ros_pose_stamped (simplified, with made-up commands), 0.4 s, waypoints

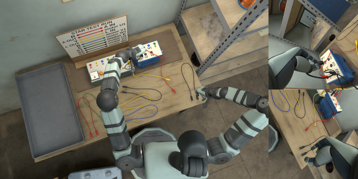R 383 -256 971, -29 -16 -94, 81 49 -33, 17, tips 13 19 104, 12 60 105, 6 36 62, -8 34 55. L 635 104 1119, 24 -9 -97, -47 86 -20, 1, tips 13 -29 105, 13 -49 106, 5 -38 53, -8 -36 47. Base. Camera 141 171 2268, 24 -1 -97, -6 -100 0
right_pose: {position: {x: 0.3830, y: -0.2564, z: 0.9710}, orientation: {x: -0.484, y: -0.859, z: 0.141, w: 0.089}}
right_gripper: {position: 0.0171}
right_thumb: {thumb_x: 0.0127, thumb_y: 0.0186, thumb_z: 0.1044}
right_index: {index_x: 0.0124, index_y: 0.0603, index_z: 0.1050}
right_middle: {middle_x: 0.0056, middle_y: 0.0362, middle_z: 0.0625}
right_ring: {ring_x: -0.0082, ring_y: 0.0339, ring_z: 0.0553}
left_pose: {position: {x: 0.6345, y: 0.1039, z: 1.1195}, orientation: {x: -0.255, y: 0.958, z: -0.077, w: 0.106}}
left_gripper: {position: 0.0013}
left_thumb: {thumb_x: 0.0127, thumb_y: -0.0293, thumb_z: 0.1054}
left_index: {index_x: 0.0131, index_y: -0.0488, index_z: 0.1063}
left_middle: {middle_x: 0.0052, middle_y: -0.0376, middle_z: 0.0530}
left_ring: {ring_x: -0.0083, ring_y: -0.0359, ring_z: 0.0468}
base: {forward: 0.0000, left: 0.0000, turn_left: 0.000}

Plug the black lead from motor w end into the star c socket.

right_pose: {position: {x: 0.3831, y: -0.2564, z: 0.9709}, orientation: {x: -0.484, y: -0.859, z: 0.142, w: 0.089}}
right_thumb: {thumb_x: 0.0129, thumb_y: 0.0187, thumb_z: 0.1044}
right_index: {index_x: 0.0123, index_y: 0.0608, index_z: 0.1050}
right_middle: {middle_x: 0.0056, middle_y: 0.0363, middle_z: 0.0627}
right_ring: {ring_x: -0.0082, ring_y: 0.0347, ring_z: 0.0549}
left_pose: {position: {x: 0.7000, y: 0.1710, z: 1.1039}, orientation: {x: -0.177, y: 0.959, z: -0.038, w: 0.219}}
left_gripper: {position: 0.0006}
left_thumb: {thumb_x: 0.0137, thumb_y: -0.0475, thumb_z: 0.0993}
left_index: {index_x: 0.0164, index_y: -0.0299, index_z: 0.0996}
left_middle: {middle_x: 0.0052, middle_y: -0.0374, middle_z: 0.0534}
left_ring: {ring_x: -0.0083, ring_y: -0.0359, ring_z: 0.0467}
